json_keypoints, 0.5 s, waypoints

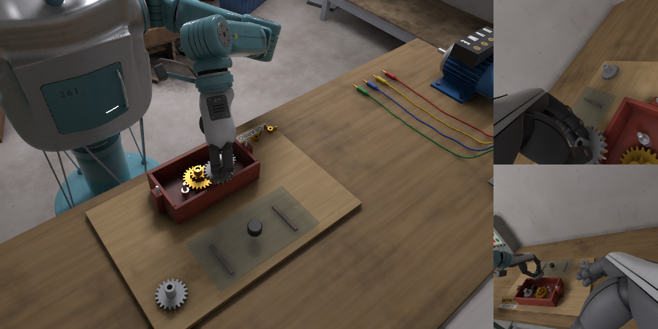R 436 -205 294, -12 82 -56, 98 0 -21, 96, tips 15 -12 123, 21 106 124, 4 106 125. L 646 109 113, 2 -1 -100, -96 28 -2, 9, tips 15 -32 124, 23 -55 125, 6 -58 125. Camera 1074 -132 655, -55 39 -74, 56 83 3
{"right": {"points": [450.3, -303.1, 361.1, 379.4, -204.5, 306.1, 492.9, -204.6, 282.0], "thumb": [15.0, -12.0, 123.1], "index": [21.2, 105.6, 124.3], "middle": [4.0, 106.3, 125.3]}, "left": {"points": [643.0, 110.1, 232.6, 631.7, 113.4, 112.3, 659.9, 105.1, 113.0], "thumb": [15.3, -32.3, 123.7], "index": [23.4, -55.5, 125.1], "middle": [5.6, -57.8, 124.6]}}

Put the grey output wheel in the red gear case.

{"right": {"points": [450.3, -302.7, 360.6, 379.4, -204.1, 305.6, 492.9, -204.2, 281.5]}, "left": {"points": [608.8, 55.1, 217.9, 602.2, 57.3, 97.7, 621.0, 50.3, 98.2], "thumb": [15.3, -45.2, 119.7], "index": [21.8, -48.3, 122.5], "middle": [5.7, -50.8, 121.2]}}
